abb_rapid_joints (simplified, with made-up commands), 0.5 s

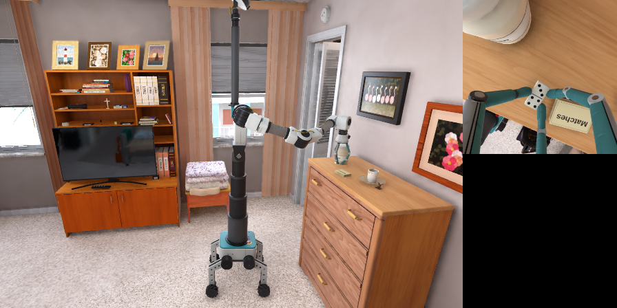R joints 68 10 -54 63 55 -105 125, 711 -87 55, 1 0 -100, 10 -99 0, 25, tips 0 -22 199, 14 11 198, -13 11 198. Torso joints 546. Base. Camera -68 -1799 669, 1 95 -31, 100 -1 0
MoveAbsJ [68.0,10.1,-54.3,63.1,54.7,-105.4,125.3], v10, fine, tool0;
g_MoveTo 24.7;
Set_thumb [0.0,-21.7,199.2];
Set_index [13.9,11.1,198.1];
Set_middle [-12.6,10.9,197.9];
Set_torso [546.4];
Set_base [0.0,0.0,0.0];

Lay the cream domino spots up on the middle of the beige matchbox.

MoveAbsJ [66.1,19.9,-52.3,68.5,56.8,-106.2,120.4], v200, fine, tool0;
g_MoveTo 10.1;
Set_thumb [0.0,-14.2,197.3];
Set_index [12.9,6.3,197.1];
Set_middle [-11.6,6.0,196.3];
Set_base [0.0,0.1,0.0];
